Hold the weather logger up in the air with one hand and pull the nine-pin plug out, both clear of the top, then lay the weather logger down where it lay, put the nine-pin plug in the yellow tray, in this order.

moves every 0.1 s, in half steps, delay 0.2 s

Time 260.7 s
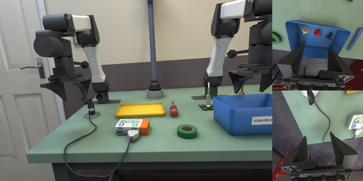C513 R441540395501600502600500491075 L589540382500600502600500492075

hold
L495498503500496500500
L487494507502492502500
L470486515502484502500
L449476521505474503500
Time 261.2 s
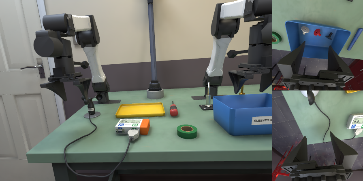C513 R441540395501600502600500491075 L588540383500600502600501492075

L427474524505466505500
L415474524502458508500
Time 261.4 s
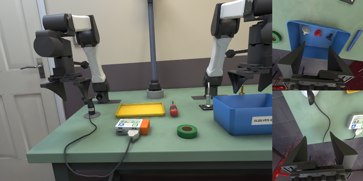C513 R441540395501600502600500491075 L587540384499600503600501496075

L410482517502454508500
L404488511504454509500
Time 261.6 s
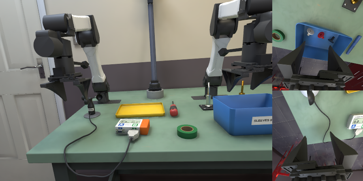C513 R441540395501600502600500491075 L581538385498600505600502505075

L403494505508454509500
L402500499510454508500
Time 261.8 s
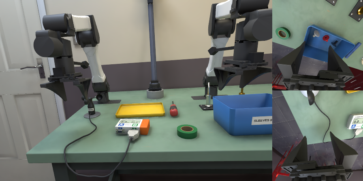C513 R441540395501600502600500491075 L574537387495600505598504518075

L401506497512452508500
L402510499514452507500
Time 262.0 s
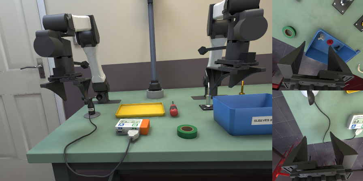C513 R441540395501600502600500491075 L566536387492599505595506531075

L402508499516454507500
L402506499515454505500
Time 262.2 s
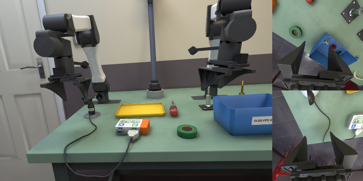C513 R441540395501600502600500491075 L558536387488599507589508545075

L401508497513454505500
L401512497511452506500
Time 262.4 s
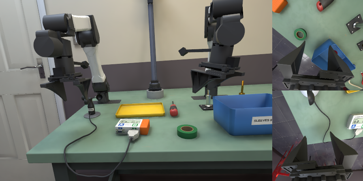C513 R441540395501600502600500491075 L549537387485598509582507557075

L403522494511452506500
L400530493510452506500
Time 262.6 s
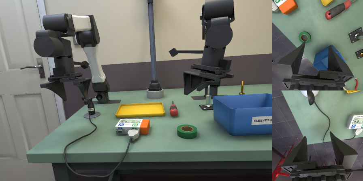C513 R441540395501600502600500491075 L541537386482598511573506568075

L402544493510454506500
L402556493510454506500
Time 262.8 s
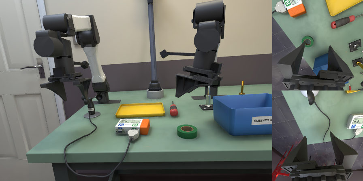C513 R441540395501600502600500491075 L533539386479597511563505578075

L406564492511454506500
L410564491511456506500
